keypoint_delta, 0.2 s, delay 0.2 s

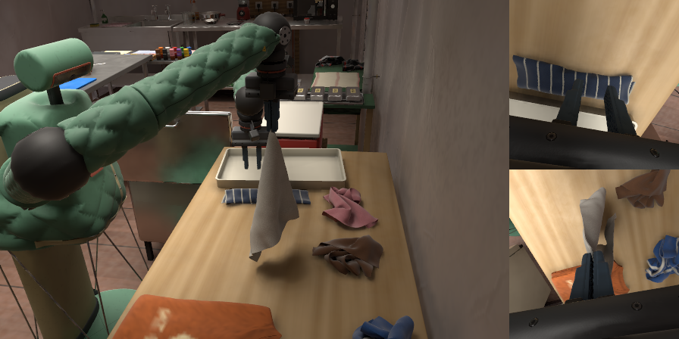R 26 353 911, 0 100 0, 96 0 -27, 2. L -31 575 1156, 0 100 0, -100 0 10, 28. Base. Camera 746, -2 46 89, 100 4 0

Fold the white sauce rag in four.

R500500500505500498496500501
